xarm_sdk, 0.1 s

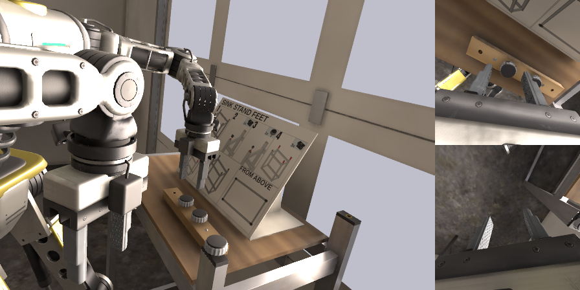R 312 -250 164, 0 0 -100, 35 94 0, 58. L 377 153 96, -1 0 -100, 78 -62 -1, 55. Base. Camera 439 -551 421, -1 95 -30, 99 6 14
right.set_servo_cartesian([311.5, -249.6, 163.7, -179.8, -0.2, 159.4])
right.set_gripper_position(447)
left.set_servo_cartesian([376.5, 153.4, 95.9, -179.5, 0.1, 51.4])
left.set_gripper_position(424)
base.move(0.0, 0.0, 0.0)

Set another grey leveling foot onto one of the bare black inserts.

right.set_servo_cartesian([311.5, -249.6, 163.7, -179.9, -0.2, 159.4])
left.set_servo_cartesian([398.5, 106.9, 84.9, -180.1, 0.3, 64.9])
base.move(0.0, -0.1, 0.0)
